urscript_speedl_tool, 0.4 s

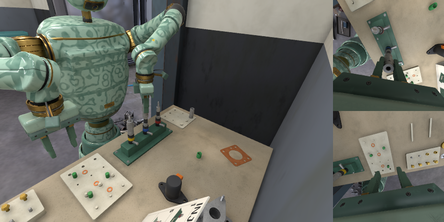R -267 336 329, 0 100 0, -63 0 -78, 45. L -69 352 589, 0 100 0, 27 -1 -96, 25. Base. Camera 543, 3 52 85, 100 -6 0

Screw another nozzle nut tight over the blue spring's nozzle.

speedl(in_tool([0.000, 0.000, 0.000, 0.00, 0.00, 0.00]), a=5) # right
rq_move(151) # right
speedl(in_tool([0.000, 0.001, 0.060, 0.00, 0.00, 0.00]), a=5) # left
rq_move(255) # left
set_base([0.000, 0.000, 0.000])
